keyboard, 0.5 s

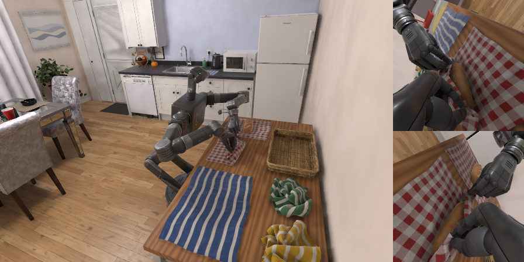R 163 749 1127, 31 94 -13, 39 0 92, 0, tips 15 39 126, 21 50 125, 5 49 126, -13 47 122, -28 49 109. L 222 749 1268, 30 94 -17, 39 4 92, 0, tips 15 -38 123, 17 -52 123, 7 -45 63, -10 -43 56, -22 -42 51. Base. Camera 1674, -3 48 88, 100 6 0

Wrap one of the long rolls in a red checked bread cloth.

R> a3 f6 k1 L> a6 f9 w3
